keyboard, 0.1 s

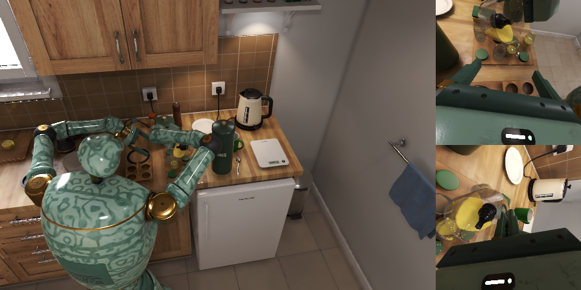R -156 1052 1231, 47 61 64, 37 -79 48, 3. L -332 1080 1187, 78 62 -6, -3 -5 -100, 110. Base. Camera 1215, 2 67 74, 100 -2 0

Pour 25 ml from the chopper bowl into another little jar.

R> x3
